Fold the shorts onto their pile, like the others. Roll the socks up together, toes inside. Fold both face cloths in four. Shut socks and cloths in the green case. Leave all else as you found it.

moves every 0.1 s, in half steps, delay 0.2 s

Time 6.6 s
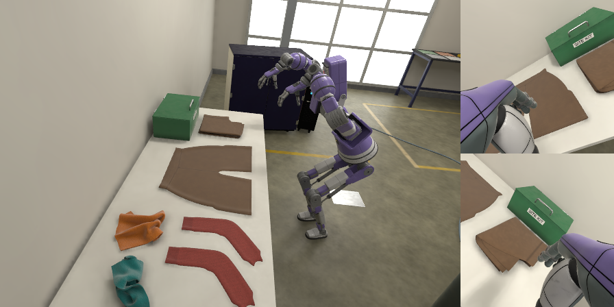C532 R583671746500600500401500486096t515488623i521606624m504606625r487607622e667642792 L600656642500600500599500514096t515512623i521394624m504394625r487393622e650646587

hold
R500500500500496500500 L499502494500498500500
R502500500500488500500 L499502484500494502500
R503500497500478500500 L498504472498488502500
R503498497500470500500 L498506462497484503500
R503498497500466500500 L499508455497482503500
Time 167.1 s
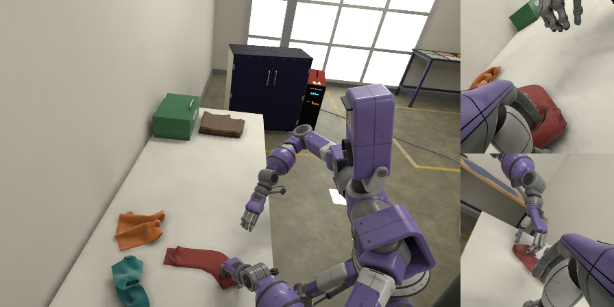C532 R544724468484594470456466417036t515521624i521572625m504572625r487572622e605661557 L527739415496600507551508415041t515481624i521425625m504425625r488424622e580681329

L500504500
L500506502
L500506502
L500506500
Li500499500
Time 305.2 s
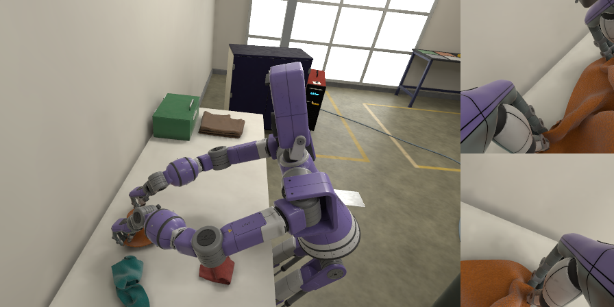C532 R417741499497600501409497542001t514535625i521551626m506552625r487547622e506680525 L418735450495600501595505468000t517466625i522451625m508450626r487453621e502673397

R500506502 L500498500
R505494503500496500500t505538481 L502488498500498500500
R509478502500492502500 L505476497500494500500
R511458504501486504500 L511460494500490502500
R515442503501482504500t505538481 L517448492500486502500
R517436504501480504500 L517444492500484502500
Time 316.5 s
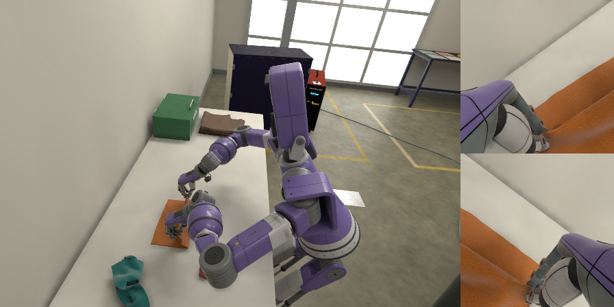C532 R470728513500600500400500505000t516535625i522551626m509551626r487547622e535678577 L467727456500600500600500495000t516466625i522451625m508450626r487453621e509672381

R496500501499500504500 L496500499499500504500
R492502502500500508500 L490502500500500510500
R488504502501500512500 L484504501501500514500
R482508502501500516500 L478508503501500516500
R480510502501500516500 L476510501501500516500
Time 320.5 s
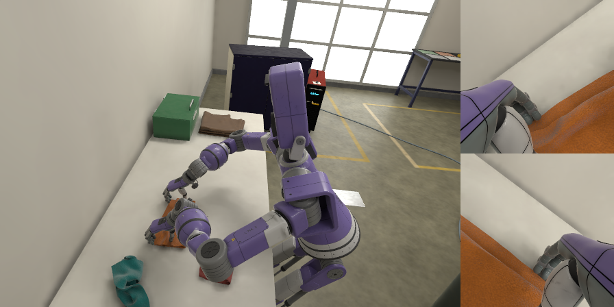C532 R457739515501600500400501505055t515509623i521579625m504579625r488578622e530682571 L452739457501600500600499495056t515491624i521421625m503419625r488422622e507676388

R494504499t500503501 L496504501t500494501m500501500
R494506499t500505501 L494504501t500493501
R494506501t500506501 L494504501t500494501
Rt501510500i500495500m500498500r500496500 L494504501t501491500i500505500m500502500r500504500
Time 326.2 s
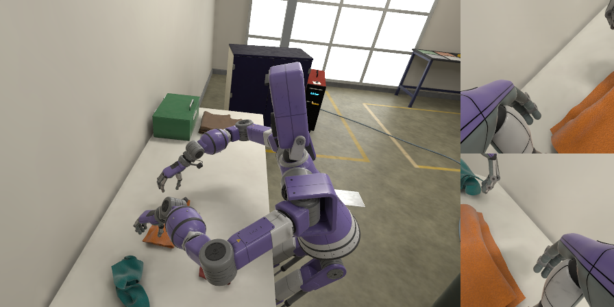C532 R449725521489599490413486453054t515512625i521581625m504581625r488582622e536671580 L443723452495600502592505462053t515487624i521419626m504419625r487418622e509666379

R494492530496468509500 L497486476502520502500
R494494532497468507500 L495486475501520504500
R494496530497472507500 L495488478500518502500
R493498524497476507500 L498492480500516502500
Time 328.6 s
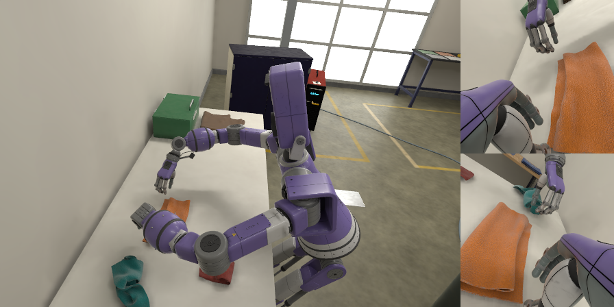C532 R446728521495600492463490407035t515522624i521572625m504572626r488573622e524673570 L438726455498600502535503406032t515476624i521429625m504428625r487427622e505667386

R499510474509484496500 L493518524496532499500
R499508476509486496500 L493516524496530499500
R498508480507488496500 L494512520498526498500
R497506484505490497500 L495508515498520498500
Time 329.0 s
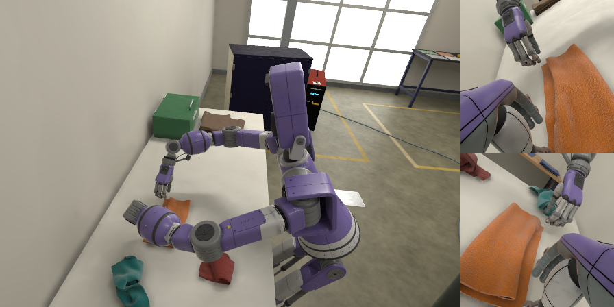C532 R446730516499600498475498403036t515521624i521572625m504572626r488573622e519673564 L437729460500600500512500401036t515479624i521428625m504427626r487427622e500670399

R499504488504492499500 L496506511498514500500
hold
L500502502
R500500500
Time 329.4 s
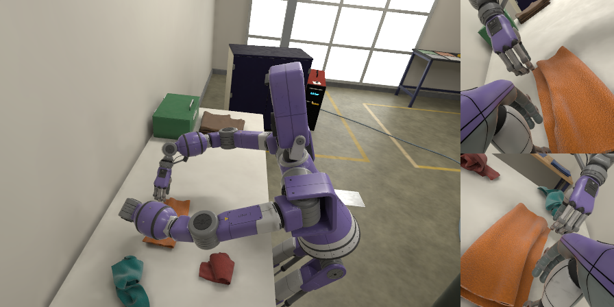C532 R445731513500600502481502402036t515521624i521572625m504572626r488573622e515673559 L436731463500600499499499400036t515479624i521428625m504427626r487427622e498670410

hold
R500502500
R498506500500498500500 L496502501500504502500
R498512498500494500500 L495506503499508506500
R496520499500490500500 L497514505500510510500
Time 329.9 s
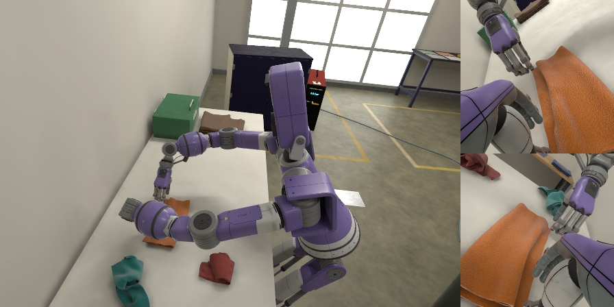C532 R445731513500600502481502402036t515521624i521572625m504572626r488573622e515673559 L436731463500600498499498400036t515479624i521428625m504427626r487427622e498670410

R498524498500490500500 L499522504501510512500
R498524500500494500500 L498524502502508508500
R500522500 L498526500501506504500
R500520500 L500524502
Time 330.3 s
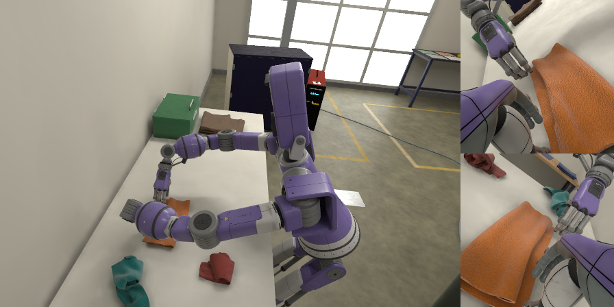C532 R445736513500600502488502401036t515521624i521572625m504572626r488573622e513675555 L435734464493600499492498400036t515479624i521428625m504427626r487427622e498672411

R500518500 L500522500
R500512500 L500516500
R500508500 L500512500
hold
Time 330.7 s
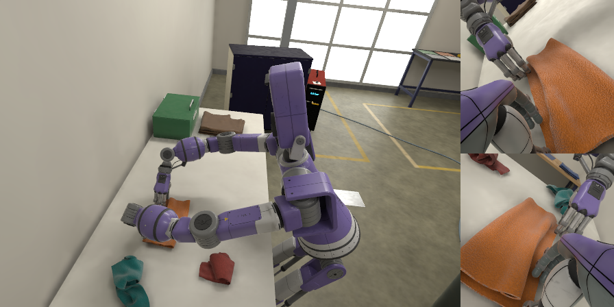C532 R445739513500600502488502401036t515521624i521572625m504572626r488573622e513676554 L435739464492600499490499401036t515479624i521428625m504427626r487427622e499674414

hold
hold
R500502500 L500502500
R500504500 L500506500
R500508500 L500508500
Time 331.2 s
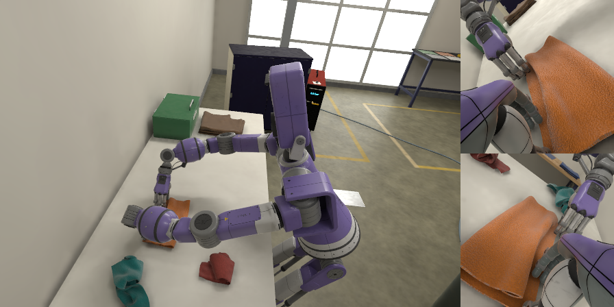C532 R445740513500600502488502401036t515521624i521572625m504572626r488573622e513677553 L435740464492600499490499401036t515479624i521428625m504427626r487427622e499675415

R500510500m500501499 L498508498
Ri500500501 L498510498
Ri500501501
L500508498i500499501
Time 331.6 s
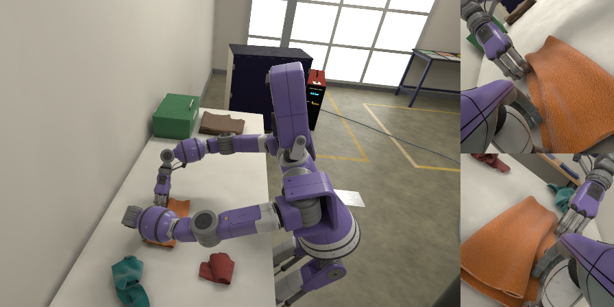C532 R445741513500600501488501401036t515521624i521572625m504572625r488573622e513677553 L435741464492600500490499400036t515479625i521428625m504427626r487427622e499675416

R498510502t500500501m499501501
hold
hold
Ri500502501 L500510498498500500500
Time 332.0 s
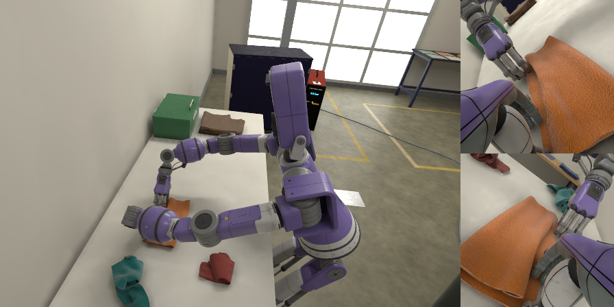C532 R445741513500600501488501401036t515521625i521571625m504572625r488573622e513677553 L435741464492600500490499400036t515479625i521428625m504427626r487427622e499675416

Rt499500500
Ri500503501 Lt501499500
Ri500503500m500501501 L500508498500500500500i500498500
R500510502500500498500 L499510496502500500500
Ri500503500 L499510496504500499500
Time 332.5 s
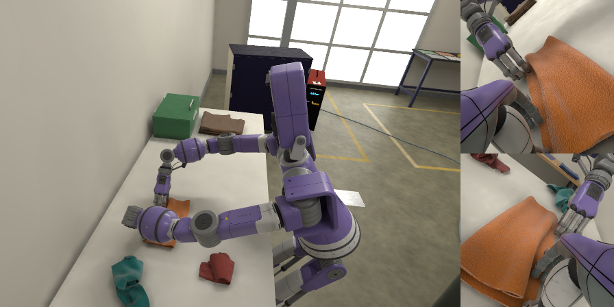C532 R445741513500600501488501401036t515521625i521571626m503573625r488573622e513677553 L435741464491600500490499400036t515479625i521429625m504427626r487427622e499675415

R500510502500500500500t499500499i500503500m501500500 Li500498501
Ri500503500
hold
R500508500 Li500498500
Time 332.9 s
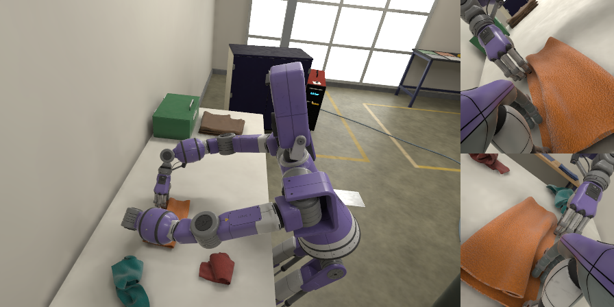C532 R445741513500600500488500401036t515521625i521572625m504572626r488573622e513677553 L435741464492600503490502401036t515478624i521428625m504427626r487427622e499675415

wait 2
Rt500504500i500497500m500495500r500495500 L498508500t500495500i500505500m500506500r500505500
R500510500i500496500 L498508502
R500510498m500495500r500495500 L499508504t500495500i500505500m500506500r500505500
R500510498500500500500t501503500i500496500m500495500r500495500 L501508504t500495500i500506500m500506500r500505500
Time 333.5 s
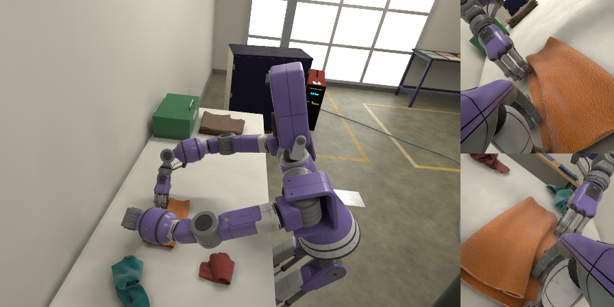C532 R445741513500600500488500401035t514522624i521572625m504571625r488571622e513678553 L435741464492600502490502401034t515478624i521428625m504429626r487429622e499675415

R500510498t501503500i500496500m500495500r500495500 Lm500506500r500505500
R500510498500500498500t500503500i500496500m499495500r500495500 L500510502t501495500i500506500m500506500r500505500
R502510498t500503500i500496500m499495500r500495500 L500510502500500500500t501495500i500506500m500506500r500505500
R502510498500500500500t500504500i500496500m500495500r500495500 L500510502t501495500i500506500m500506500r500505500
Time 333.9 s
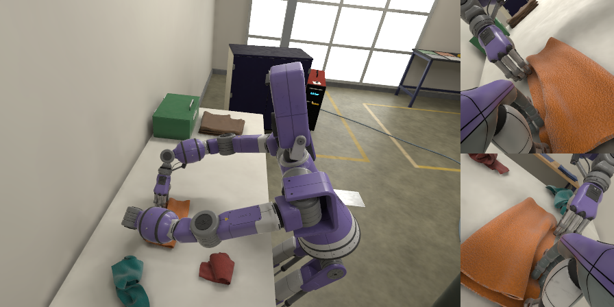C532 R444741512499600499488499401026t515525624i521567625m505564625r488564622e513678553 L435741465492600503490502401021t514472625i521435626m504437626r487436622e499675416

R500510498498500500500i500496500m500495500r500494500 L500510502502500500500t500495500i500506500m500506500r500505500
R500510498t500504500i500496500m500495500r500494500 L500510502t500495500i500506500m500506500r500505500
R500512498t500505500i500496500m500495500r500494500 L500510502t500494500i500507500m500506500r500505500
R501512496498498498500i500496500m500495500r500494500 L500510502502502500500t500494500i500507499m500506499r500506500
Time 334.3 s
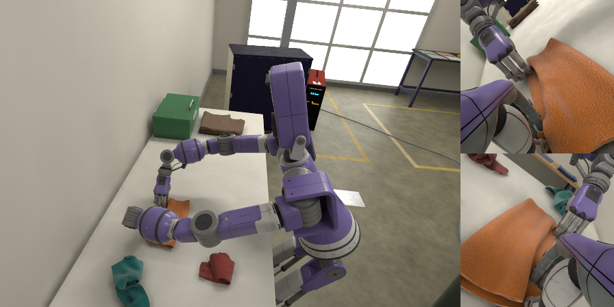C532 R444741511499600498488498401017t515528624i521563625m504558625r488558622e513678552 L435741466491600504490503401009t515467625i521441626m504445626r487442622e499676416

R502510498t500505500i500496500m500495500r500494500 L500510502t500494499i500508498m500505499r500506500
Rt500505500i500496500m500495500r500495500 L500510500t500493499i500503499r500506500
Rt501505500i500496500m500494500 Lt501489497i500508498m500502499
Rt501506500i500496500 Lt503476491i499515494m500506497
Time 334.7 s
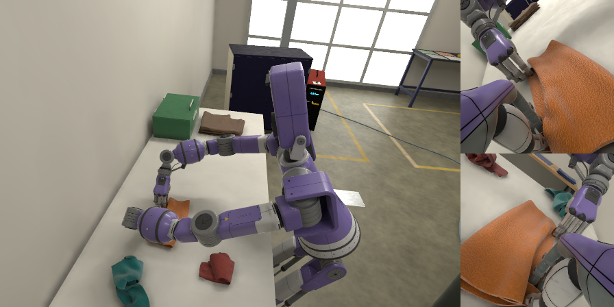C532 R444741510500600497489497401008t514532624i521558625m504553626r488550622e513678551 L435741467491599505490504401000t515463625i521446626m504452625r487449622e499676417

R500510502500502500500t501507499i500495500m500499499 Lt505464482i498524489m501510494
Rt501503499i500495500 Lt505462480i497525488m501509495
Ri500494499
Rt501510498m501496499
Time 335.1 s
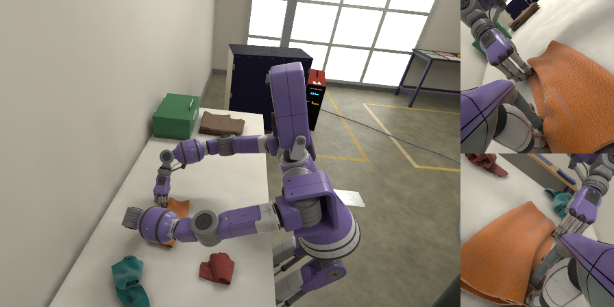C532 R444741510499600497488497401004t514533625i521554626m503550626r488547622e513678552 L435741467491599505489504401000t515460625i522447626m504456624r487453622e499676417

Rt503524492i499488495m501492497 Lt505464480
Rt505536484i498481490m501489494
Rt505540480i498478489m501487493
R500508502500498500500 L500506498
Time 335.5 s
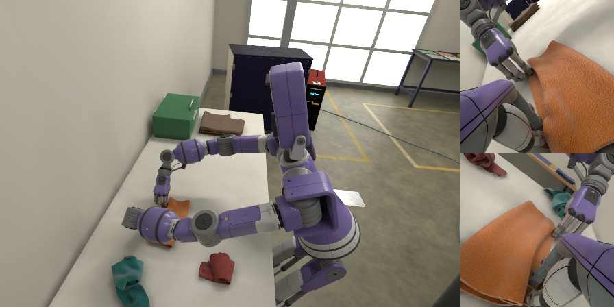C532 R444741510499600497488496401002t514535625i521552626m504551626r488547622e513678552 L435741467492599505489505401000t515459625i521447626m505458623r487453622e499676417

R500498502501496504500 L502492500498496502500
R502484500502494510500 L504474501499494504500
R503464497501494516500t504537481 L509452502500492508500
R505448497502492520500 L515436503500492510500
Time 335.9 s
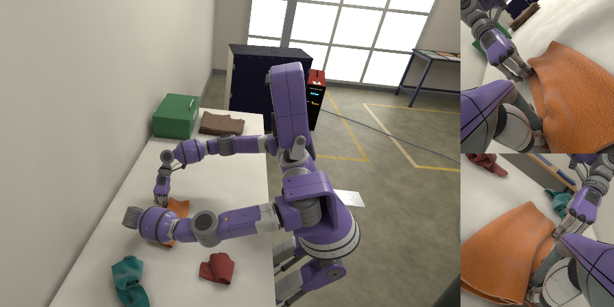C532 R444740510498600497490496401000t516537625i520552626m508551627r488547622e514678553 L435740467491599505490504401000t515459624i521446627m505458623r487453622e499676415

R509442496502494518500 L523432501501494512500
R511440496501498514500 L527436500502498512500
R516436497499500513500 L531438500502498510500e510470443
R522436497499500513500 L532438497502498510500e511466447
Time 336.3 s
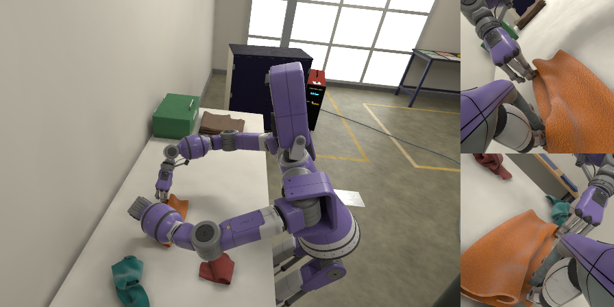C532 R445731509485599498495497400000t516537625i520552626m508551627r488547622e517676560 L438728467484599504495503400000t515459624i521446627m505458623r487453622e501672400

R526436499500502510500 L532440497502498510500
R529436500500502510500e527470539 L534442495502498510500
R529436500498502511500e526470537 L534442495502498510500
R529436500498502511500 L534442495500498510500
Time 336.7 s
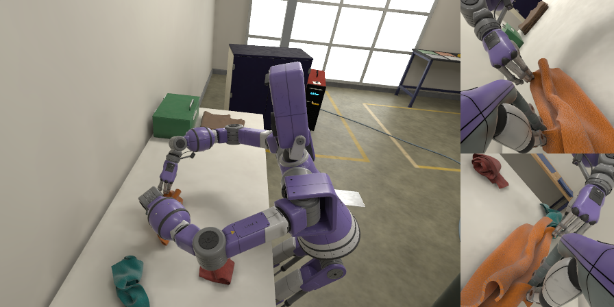C532 R449717509476597498494497400000t516537625i520552626m508551627r488547622e522671569 L444715467476597505497504400000t515459624i521446627m505458623r487453622e503666389

R528434498500502510500 L532438497500500510500
R528436498500500510500 L532438497502500508500
R526438497500500508500 L532438497501500506500
R526434497499500506500 L532438497499500506500e510468479
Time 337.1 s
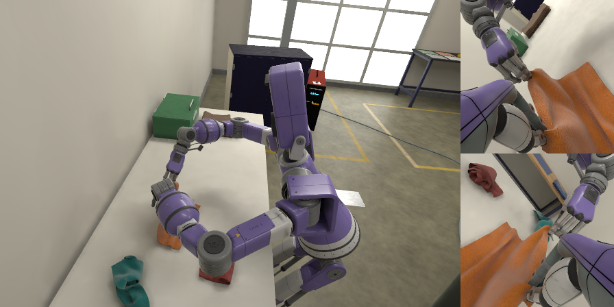C532 R454704509469595498493496400000t516537625i520552626m508551627r488547622e528665576 L450703466468595504498504400000t515459624i521446627m505458623r487453622e506661381

R526434499501500506500 L532438497499500506500e510464479
R524434497502500508500 L530438498501502506500e510466481
R522434497502500508500 L526438497501500506500
R520432498499500506500 L520434500501500506500
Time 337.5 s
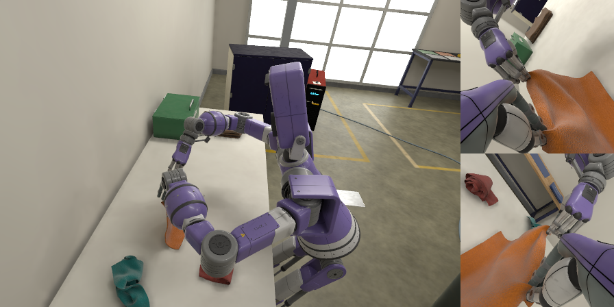C532 R460690508463593498493495400000t516537625i520552626m508551627r488547622e531660579 L457689466463593505498504400000t515459624i521446627m505458623r487453622e508654376

R516434499499500504500 L516436499499500504500
R512432499e498470500 L514432499
R510440500e496470499 L510440500500500502500
R508448498 L508448500
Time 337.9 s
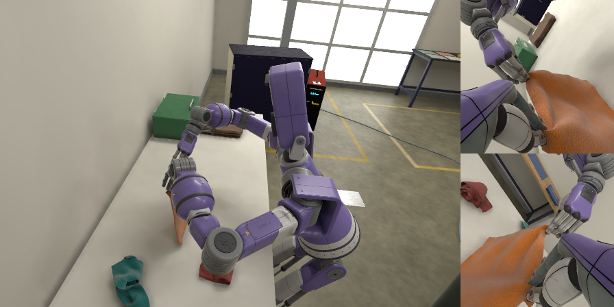C532 R464676508458591499493495400000t516537625i520552626m508551627r488547622e532655581 L462676465459591505497505400000t515459624i521446627m505458623r487453622e510648374

R504462499500500502500 L504460499
R502472500 L502472500
R500486502 L500486500
hold
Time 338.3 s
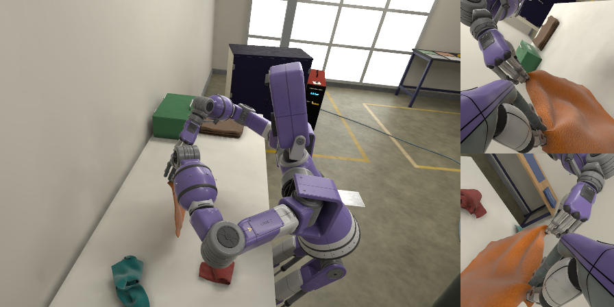C532 R465665507458591499493495400000t516537625i520552626m508551627r488547622e531650581 L463665465458591505497505400000t515459624i521446627m505458623r487453622e510643375

R500500500
hold
hold
hold
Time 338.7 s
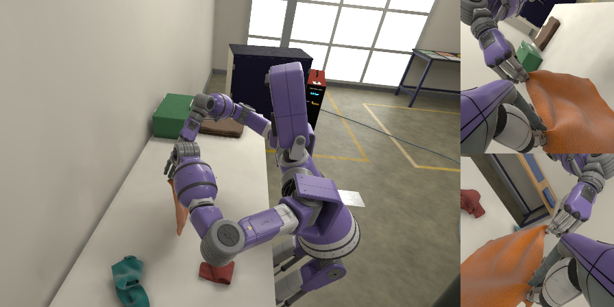C532 R465663508457590499493495400000t516537625i520552626m508551627r488547622e531650580 L463663465458591505497505400000t515459624i521446627m505458623r487453622e510642375

hold
hold
hold
hold
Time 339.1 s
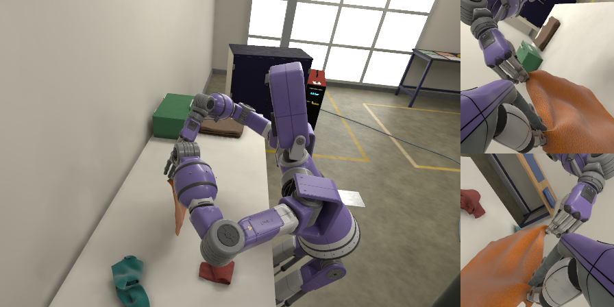C532 R465663508457590499493495400000t516537625i520552626m508551627r488547622e531650580 L463663465458591505497505400000t515459624i521446627m505458623r487453622e510642375

hold
hold
hold
hold
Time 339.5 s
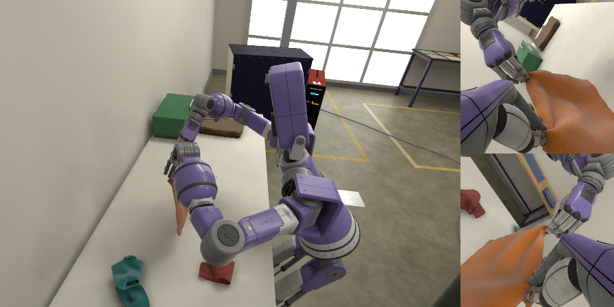C532 R465663508457590499493495400000t516537625i520552626m508551627r488547622e531650580 L463663465458591505497505400000t515459624i521446627m505458623r487453622e510642375

hold
hold
hold
hold
